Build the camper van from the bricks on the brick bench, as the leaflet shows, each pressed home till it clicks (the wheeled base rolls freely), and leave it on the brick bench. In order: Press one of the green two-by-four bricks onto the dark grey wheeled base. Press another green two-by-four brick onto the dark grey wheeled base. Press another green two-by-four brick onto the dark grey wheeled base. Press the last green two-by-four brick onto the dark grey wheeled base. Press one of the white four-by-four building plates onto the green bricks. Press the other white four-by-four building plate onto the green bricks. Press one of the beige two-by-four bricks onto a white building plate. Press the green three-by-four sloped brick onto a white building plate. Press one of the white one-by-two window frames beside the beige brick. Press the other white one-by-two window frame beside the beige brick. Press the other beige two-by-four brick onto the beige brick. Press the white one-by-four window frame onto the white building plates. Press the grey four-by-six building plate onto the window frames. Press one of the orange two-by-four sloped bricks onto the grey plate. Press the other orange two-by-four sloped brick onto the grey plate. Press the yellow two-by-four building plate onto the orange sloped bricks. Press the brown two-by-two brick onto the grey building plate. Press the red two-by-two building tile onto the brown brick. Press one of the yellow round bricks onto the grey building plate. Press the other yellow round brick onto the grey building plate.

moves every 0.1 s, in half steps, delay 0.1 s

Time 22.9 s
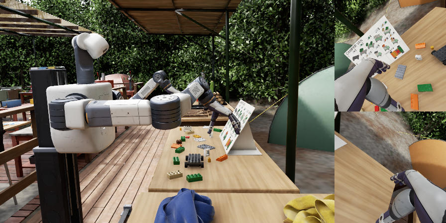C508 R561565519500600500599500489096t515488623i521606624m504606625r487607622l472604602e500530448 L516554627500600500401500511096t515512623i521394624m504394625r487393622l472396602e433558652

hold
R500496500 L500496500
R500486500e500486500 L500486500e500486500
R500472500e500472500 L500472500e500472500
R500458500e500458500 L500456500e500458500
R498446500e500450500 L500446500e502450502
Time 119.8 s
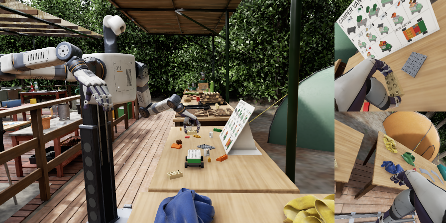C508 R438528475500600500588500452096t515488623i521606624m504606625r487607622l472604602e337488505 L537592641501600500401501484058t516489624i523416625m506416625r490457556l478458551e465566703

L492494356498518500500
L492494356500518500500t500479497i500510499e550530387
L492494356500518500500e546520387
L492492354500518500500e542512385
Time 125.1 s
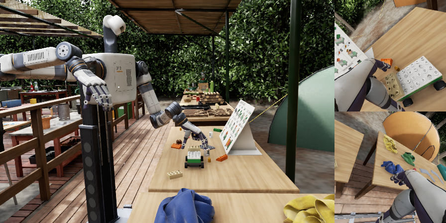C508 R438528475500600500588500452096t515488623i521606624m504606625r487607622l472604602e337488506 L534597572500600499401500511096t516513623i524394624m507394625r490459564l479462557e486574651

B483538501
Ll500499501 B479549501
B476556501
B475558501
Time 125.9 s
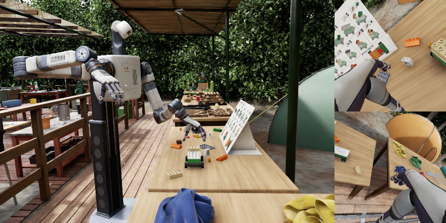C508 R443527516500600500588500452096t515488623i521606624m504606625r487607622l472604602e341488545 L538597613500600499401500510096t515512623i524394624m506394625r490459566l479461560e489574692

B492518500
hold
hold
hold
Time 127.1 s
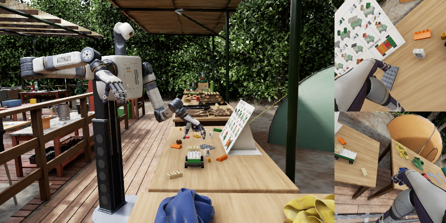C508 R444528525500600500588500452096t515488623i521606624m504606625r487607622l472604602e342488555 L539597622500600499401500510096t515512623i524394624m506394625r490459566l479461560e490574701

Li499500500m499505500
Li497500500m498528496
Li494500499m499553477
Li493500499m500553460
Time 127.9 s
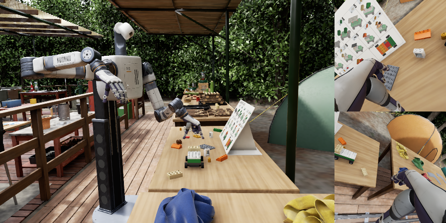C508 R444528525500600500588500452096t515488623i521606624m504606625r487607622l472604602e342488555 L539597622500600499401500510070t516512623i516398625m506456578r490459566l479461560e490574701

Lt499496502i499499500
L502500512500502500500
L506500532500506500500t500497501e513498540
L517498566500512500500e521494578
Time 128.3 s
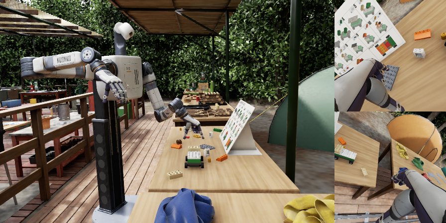C508 R444528525500600500588500452096t515488623i521606624m504606625r487607622l472604602e342488555 L539597623500600499401500510066t515509624i515398625m506457575r490459566l479461560e490574702

L525498596500518500500e522488610
L534498618500522500500e516480632
L540498629500524500500e512466644
L548498633500524500500e510452650
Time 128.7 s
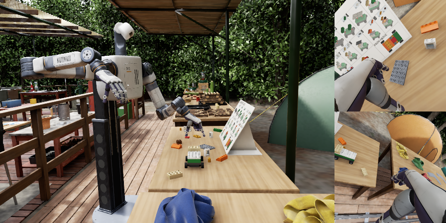C508 R444528525500600500588500452096t515488623i521606624m504606625r487607622l472604602e342489555 L543597639500600500402500521066t515508624i515398625m506457574r490459566l479461560e494572721

L550498631500524500500e510436646
L554498629500524500500
L558498629500524500500
L564498629500524500500
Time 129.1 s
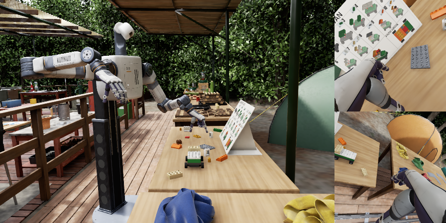C508 R444528525500600500588500452096t515488623i521606624m504606625r487607622l472604602e342488555 L552597664500600500407500536066t515508624i515398625m506457574r490459566l479461560e495561749

L566498627500524500500
L568498623500522500500
L572498621500522500500
L576498621500524502500
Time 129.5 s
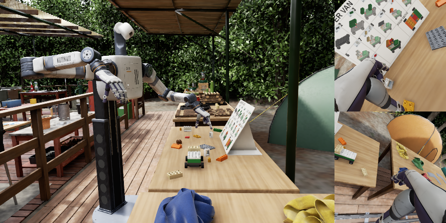C508 R444528525500600500588500452096t515488623i521606624m504606625r487607622l472604602e342488555 L564596689500600500414500551066t515508624i515398625m506457574r490459566l479461560e497540770

L580498619500524502500
L582496617500522500500
L584496613500520498500
L584496609500520498500
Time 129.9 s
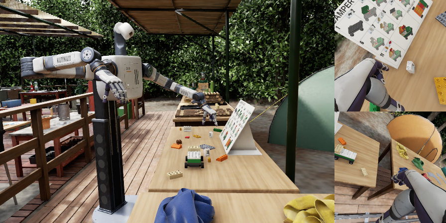C508 R444528525500600500588500452096t515488623i521606624m504606625r487607622l472604602e342488555 L579596712499600500423499564066t515508624i515398625m506457574r490459566l479461560e502521778

L579498599500520500500
L565500579498518500500
L549500557500514500500
L526500532
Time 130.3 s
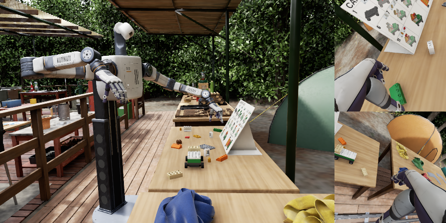C508 R444528525500600500588500452096t515488623i521606624m504606625r487607622l472604602e342488555 L594595732500600500431500573066t515508624i515398625m506457574r490459566l479461560e505524775

hold
L500500504
L500500500
hold
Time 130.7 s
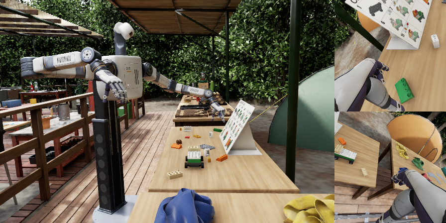C508 R444528525500600500588500452096t515488623i521606624m504606625r487607622l472604602e342488555 L598595736500600500434500575066t515508624i515398625m506457574r490459566l479461560e507527772

hold
L500512502500502500500t500494500i500506500
L500524502
L502542504i500506500
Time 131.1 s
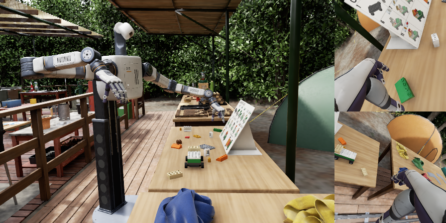C508 R444528525500600500588500452096t515488623i521606624m504606625r487607622l472604602e342488555 L598596736500600500434500575061t515505624i515402625m506457574r490459566l479461560e507527772

L504554504t499495500i500505500
L502560504t500489501i501512501m500500499r500500499l500500499
L500558502t500498500i500503500m501500500r500501500l500501500
L500546502t500499500i500499500
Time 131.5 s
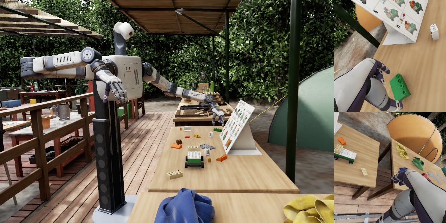C508 R444528525500600500588500452096t515488623i521606624m504606625r487607622l472604602e342488555 L598606737500600500434500575047t515497625i515411626m506457574r490459566l479461559e508533768

L500532500t500503500r500500501l500500501
L500516500t500501500
Lm499500500
hold
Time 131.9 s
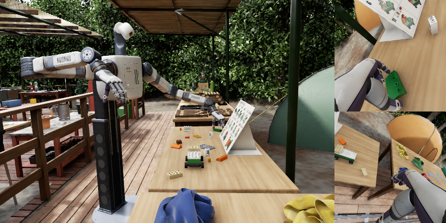C508 R444528525500600500588500452096t515488623i521606624m504606625r487607622l472604602e342488555 L598612737500600500434500575051t515499625i515408625m507457574r490460566l479461560e508537764

hold
Lt500496500i500505500
hold
Lt500496500i500505500
Lt500496500i500505500
Lt500496500i500505500
Li500505500
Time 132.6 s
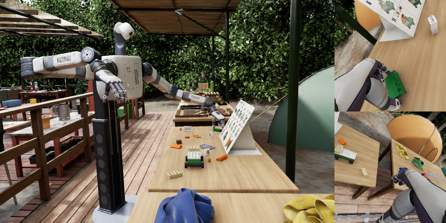C508 R444528525500600500588500452096t515488623i521606624m504606625r487607622l472604602e342488555 L598612737500600500434500575044t515494625i515414625m506457574r490460566l479461560e508537764

Lt500501500i500501500
Lt500494500i500507500m500500499r500500499l500500499
Lt500485499i501514499m501500497r500500497l501500497
Lt501478498i502520497
L500498500m500500497r500500497
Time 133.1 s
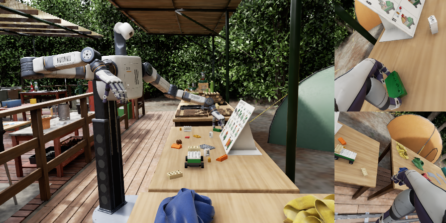C508 R444528525500600500588500452096t515488623i521606624m504606625r487607622l472604602e342488555 L598612737500600500434500575039t515492625i515418625m506457572r490460565l479461558e508537764

L500494500t501478498i502521497m500500497r500500497l501500497
L500488500m500500497
L500480500m500500497r500500497
L500470500t502478497m500500497r500500497l500500498
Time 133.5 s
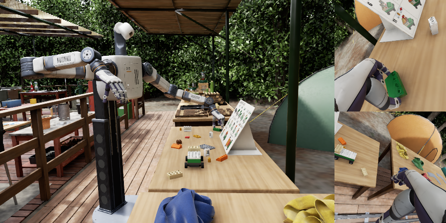C508 R444528525500600500588500452096t515488623i521606624m504606625r487607622l472604602e342488555 L598610737500600500434500575039t514491625i515419625m506457569r491460561l480461555e508537765

L500460500
L500452500m500500497r499500497l500500498
L500450500
L500458500
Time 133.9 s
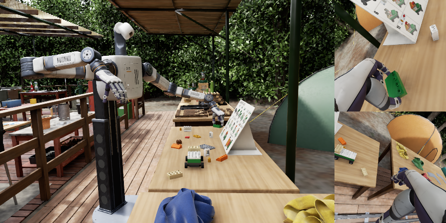C508 R444528525500600500588500452096t515488623i521606624m504606625r487607622l472604602e342488555 L598602737500600501434500575038t515491624i515418625m506457565r490460558l479461553e507533768

L500470500m500499498r500499499l500499499
L500480500
hold
Lm500499499r500499499l500499499
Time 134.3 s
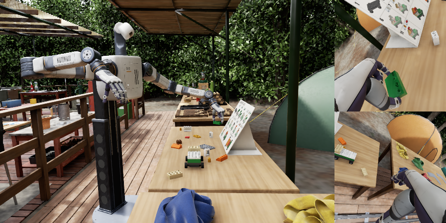C508 R444528525500600500588500452096t515488623i521606624m504606625r487607622l472604602e342488555 L598597737500600500434500575039t515491624i515418625m506456563r490459557l479460552e507529771

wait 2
L490498482498512500500r500498499l500499500
L477496458498526500500
L461494427500544500500
L449492401500558500500
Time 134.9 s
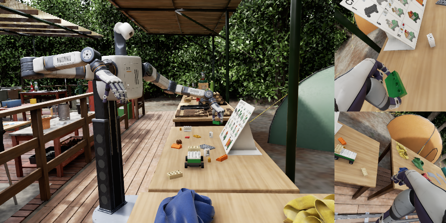C508 R444528525500600500588500452096t515488623i521606624m504606625r487607622l472604602e342488555 L596596733500600500440500580039t515491624i515418625m506455563r490457556l478458551e507529771

L438490383500568500500
L434490377500574500500e524518470
L434488373500576500500
L434488371498576500500
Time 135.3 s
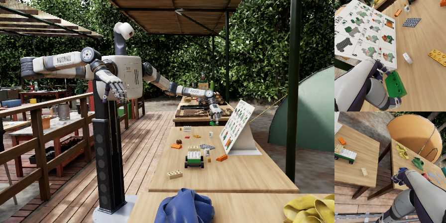C508 R444528525500600500588500452096t515488623i521606624m504606625r487607622l472604602e342488555 L586595713501600500478500598039t515491624i515418625m506455563r490457556l478458551e510532767

L432490371498574500500
L432490373500576500500
L432488371500576502500
L434488371500576502500
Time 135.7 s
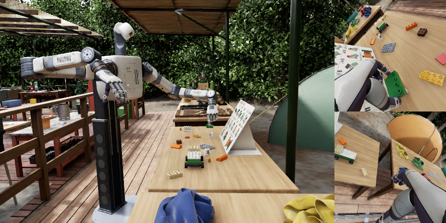C508 R444528525500600500588500452096t515488623i521606624m504606625r487607622l472604602e342489555 L573593688501600500528500596039t515491624i515418625m506455563r490457556l478458551e516538756

L432490371500576500500
L432490371498576500500
L432488373500574500500t503478498
L434488373500574500500
